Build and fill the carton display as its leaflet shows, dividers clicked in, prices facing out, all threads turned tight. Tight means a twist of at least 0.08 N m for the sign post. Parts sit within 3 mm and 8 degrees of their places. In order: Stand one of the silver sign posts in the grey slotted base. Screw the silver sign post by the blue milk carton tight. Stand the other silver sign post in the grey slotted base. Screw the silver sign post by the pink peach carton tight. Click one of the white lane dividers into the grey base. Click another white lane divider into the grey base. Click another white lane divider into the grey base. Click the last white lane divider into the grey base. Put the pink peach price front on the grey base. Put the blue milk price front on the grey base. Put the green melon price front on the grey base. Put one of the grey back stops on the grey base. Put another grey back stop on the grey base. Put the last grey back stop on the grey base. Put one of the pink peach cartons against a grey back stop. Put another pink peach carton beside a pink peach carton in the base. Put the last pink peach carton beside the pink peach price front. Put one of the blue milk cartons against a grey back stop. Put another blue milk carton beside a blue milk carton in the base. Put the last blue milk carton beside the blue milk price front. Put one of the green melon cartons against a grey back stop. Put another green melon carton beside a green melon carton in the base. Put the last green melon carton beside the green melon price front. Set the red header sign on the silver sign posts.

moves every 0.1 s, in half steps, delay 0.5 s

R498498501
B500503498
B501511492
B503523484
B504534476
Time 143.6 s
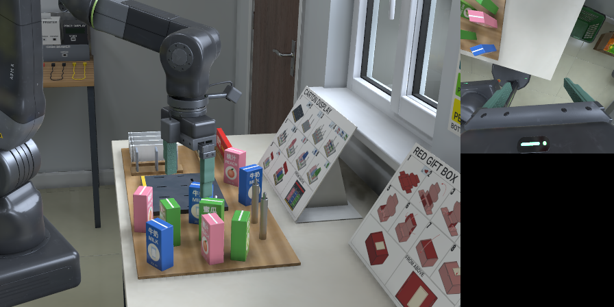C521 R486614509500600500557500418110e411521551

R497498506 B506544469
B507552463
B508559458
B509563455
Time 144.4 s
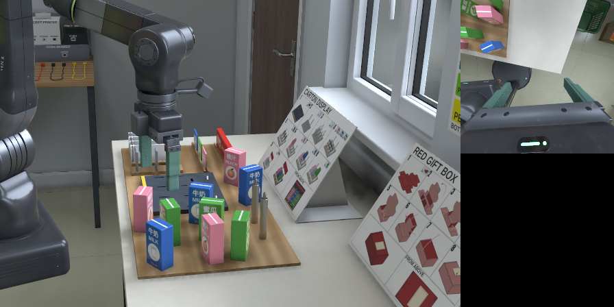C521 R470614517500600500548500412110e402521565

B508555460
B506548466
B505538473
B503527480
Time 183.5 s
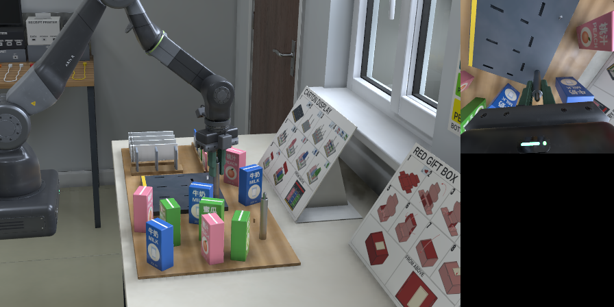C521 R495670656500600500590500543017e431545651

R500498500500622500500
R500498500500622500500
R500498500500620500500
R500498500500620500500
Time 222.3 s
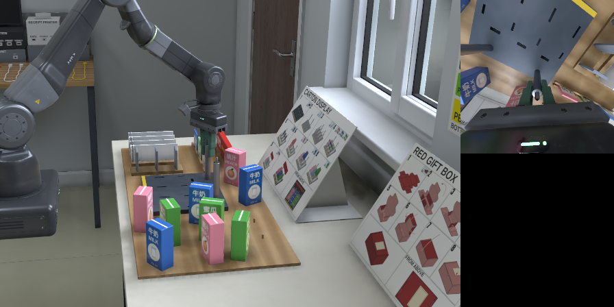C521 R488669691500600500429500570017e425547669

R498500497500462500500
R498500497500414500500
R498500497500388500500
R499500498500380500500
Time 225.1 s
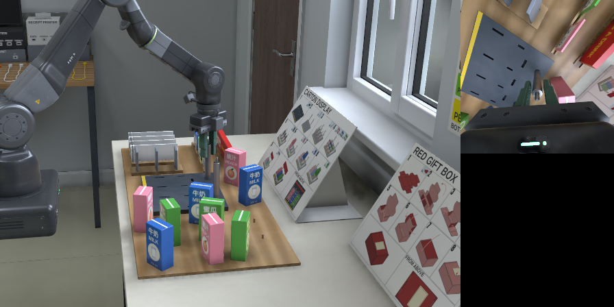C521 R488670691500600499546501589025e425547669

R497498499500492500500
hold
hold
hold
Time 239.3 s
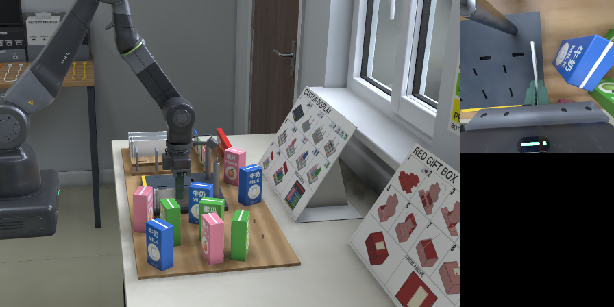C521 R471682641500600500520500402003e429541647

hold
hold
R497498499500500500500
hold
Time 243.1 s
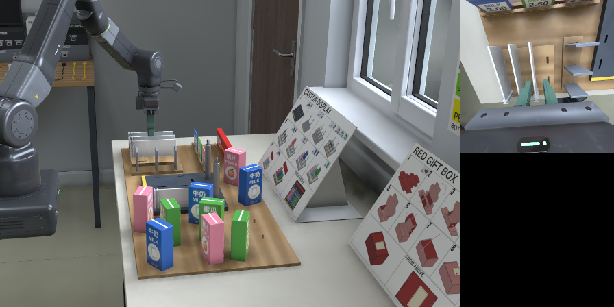C521 R440671739500600500520500402024e397545692

hold
R500498496
hold
hold
hold
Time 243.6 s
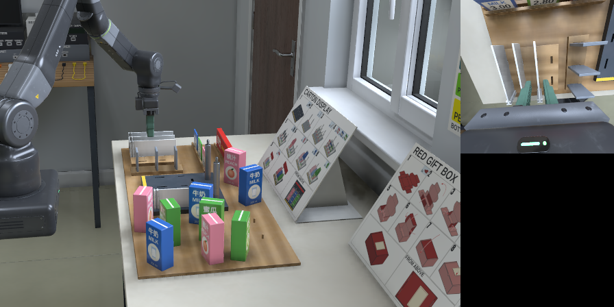C521 R440671740500600500520500402024e397545692

R501522497500500500491
R502546499
R502554499
R499544498
R498526497
hold
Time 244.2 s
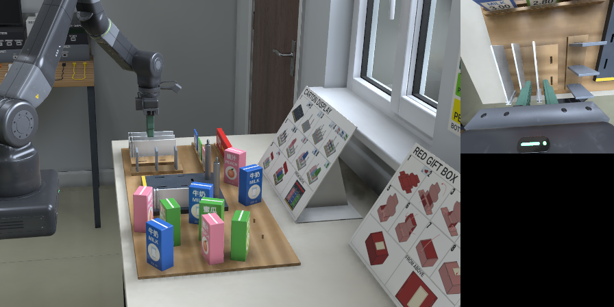C521 R440672739500600500520500402024e397546693

hold
hold
hold
hold
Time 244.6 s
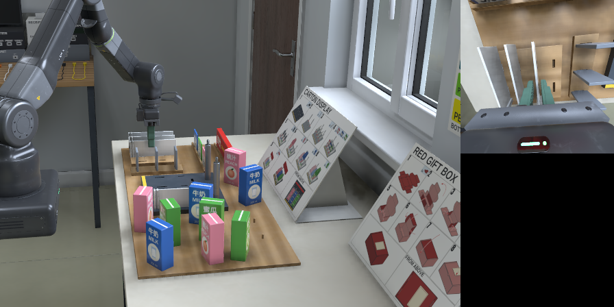C521 R440682739499600500520500402015e400551697

R499498498500500500485
hold
hold
hold
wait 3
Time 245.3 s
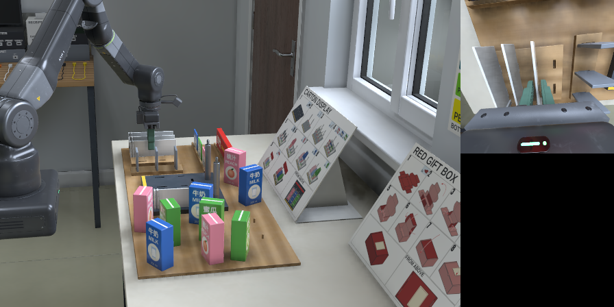C521 R440683739500600500520500402006e400551698

hold
R499480498
R500460496
R503436485
R509424467
R521426435
R530440405
R537462385
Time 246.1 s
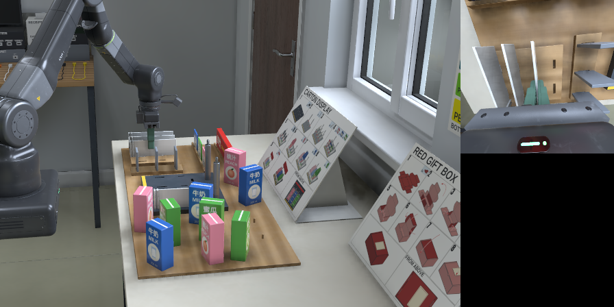C521 R440680739500600500520500402003e399549696

R540480375
R542492371
R543496368
R543500368
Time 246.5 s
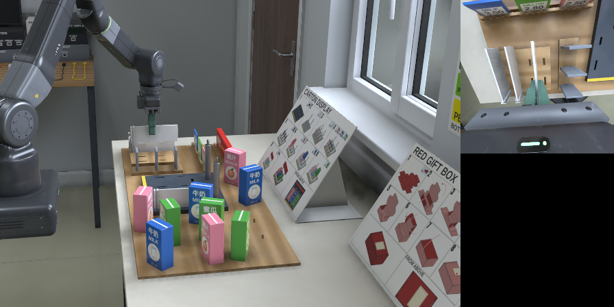C521 R443666729500600501520501402003e398538682

R543502368
R542510371
R541520374
R536542388
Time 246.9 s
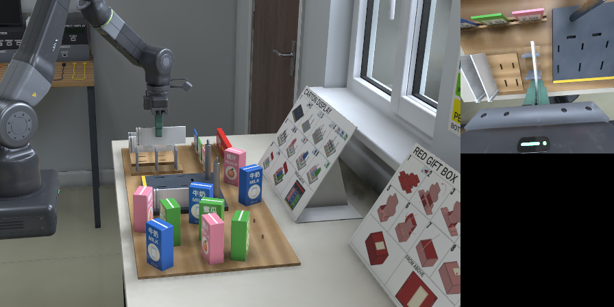C521 R452662703499600501520501402003e402533668

R528560411
R517566445
R508558473
R501534490
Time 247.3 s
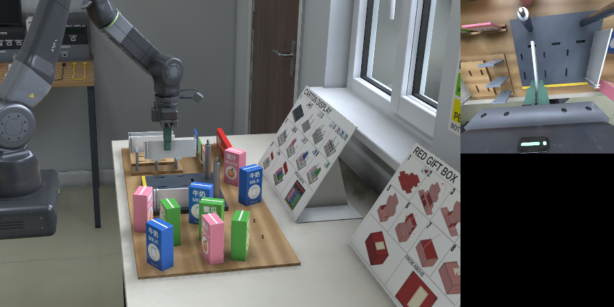C521 R460663679499600501520501402003e406531659

hold
hold
hold
hold
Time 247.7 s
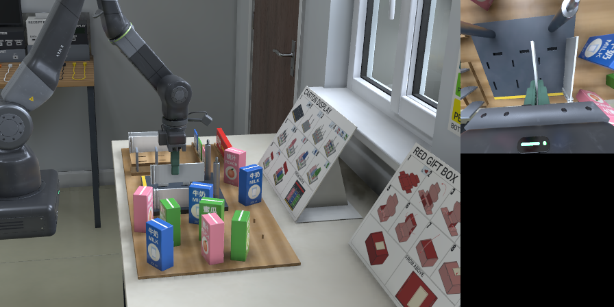C521 R467675659499600500520501402003e421538655

hold
R498500501
hold
hold
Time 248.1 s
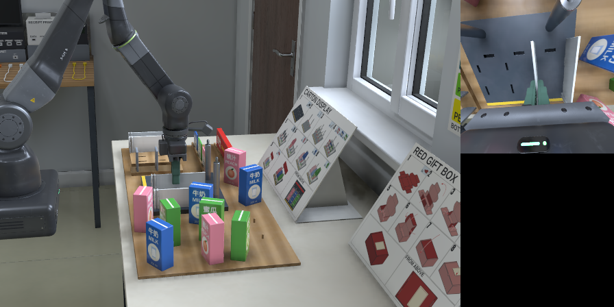C521 R467678659499600500520500402003e422539656

hold
R497500499
R498502501
R500504500
R499508498
R499508498
R497504499
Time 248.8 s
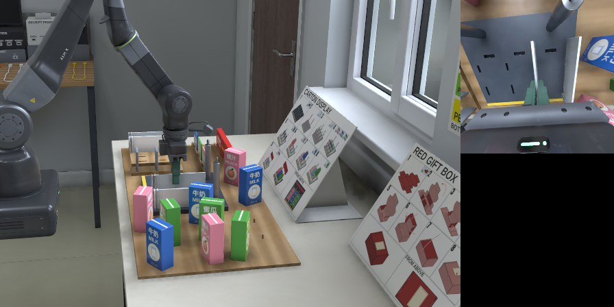C521 R467678659499600500520500402003e422539656

hold
R497500499
hold
hold
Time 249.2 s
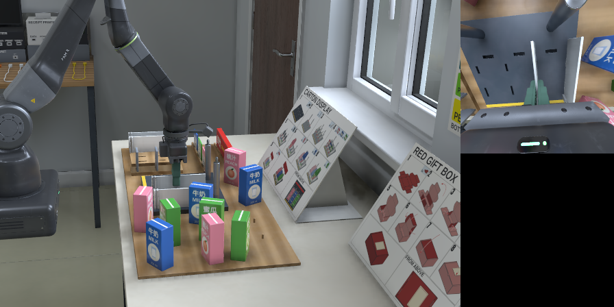C521 R467680659499600500520500402003e423540656

R499504498
R497512499
R497516499
R498516501
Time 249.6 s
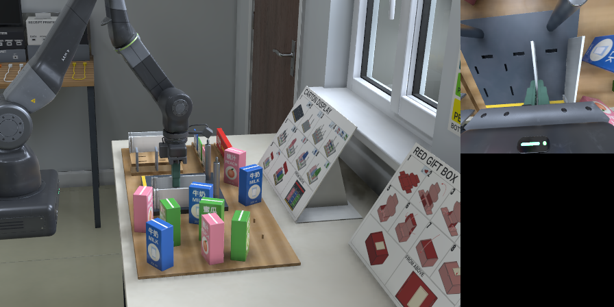C521 R467680659499600500520500402003e423540657

hold
R498514501
R497506499
R497498499
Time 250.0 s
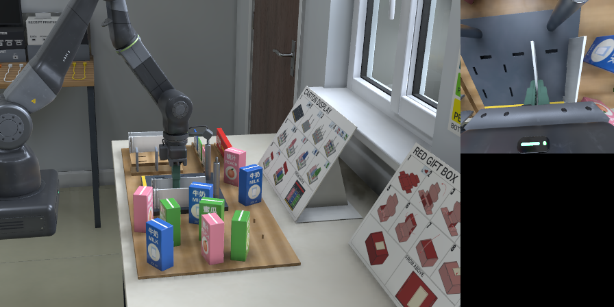C521 R467682659500600500520500402003e424541657

R497496499
hold
hold
R498496501500500500521
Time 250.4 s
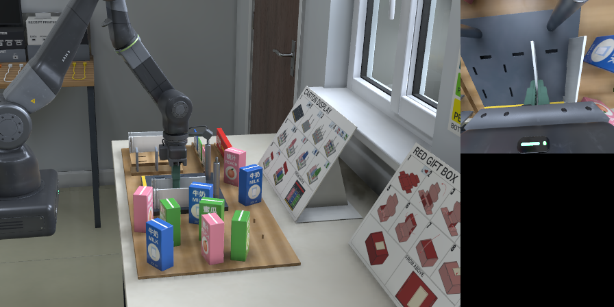C521 R467682659500600500520500402003e425541657

hold
hold
hold
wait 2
R499492498
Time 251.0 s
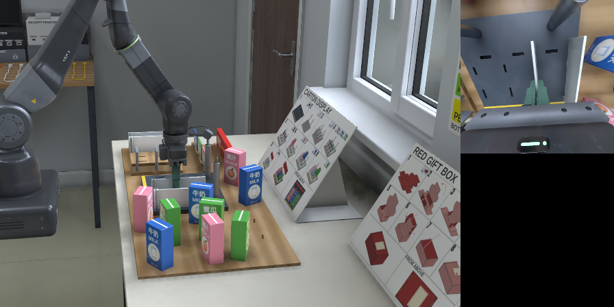C521 R467682659500600500520500402007e424541657

R499468498
R497444502
R491442517
R485454538
R475470574
